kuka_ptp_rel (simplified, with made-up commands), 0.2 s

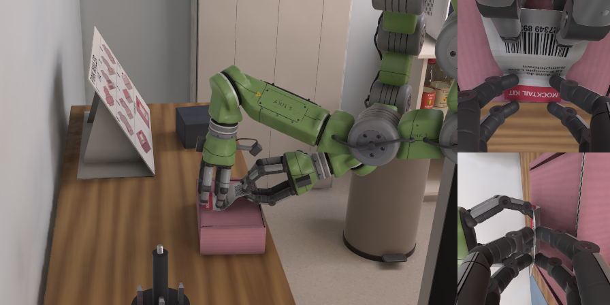R joints -61 -38 37 97 -43 -80 -82, 428 -1 100, 94 -4 -34, -34 2 -94, 0, tips 18 -7 147, 18 8 147, -18 7 147, -18 -10 147. L joints -27 -9 73 41 38 -121 -23, 511 -3 83, 14 0 -99, 2 100 0, 34, tips 18 25 146, 18 -25 146, -18 -26 147, -18 25 146. Torso joints 689. Base. Camera 625 1356 866, -10 -89 -45, -100 9 3

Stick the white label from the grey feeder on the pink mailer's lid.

R: GRIP(13.2)
R: SET_thumb({thumb_x 0.0, thumb_y -5.4, thumb_z -0.2})
R: SET_index({index_x 0.0, index_y 6.9, index_z -0.2})
R: SET_middle({middle_x 0.0, middle_y 6.6, middle_z 0.0})
R: SET_ring({ring_x 0.0, ring_y -4.2, ring_z -0.1})
L: GRIP(35.4)
